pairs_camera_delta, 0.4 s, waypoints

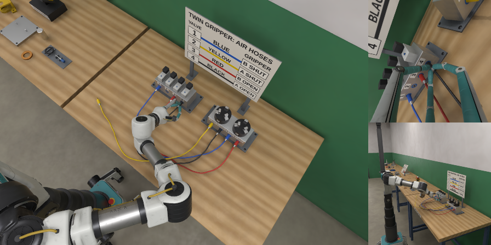R -28 -90 1186, 50 -37 79, -36 74 57, 7, tips 0 -5 198, 10 10 199, -8 8 199. Camera 1998, 1 -38 -92

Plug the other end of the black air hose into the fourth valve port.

position x=-3 y=+6 z=+3 rotation rx=+0.6 ry=+0.6 rz=-0.1 grip=-7 thumb thumb_x=+0 thumb_y=+0 thumb_z=-1 index index_x=-9 index_y=-9 index_z=-3 middle middle_x=+8 middle_y=-7 middle_z=-2
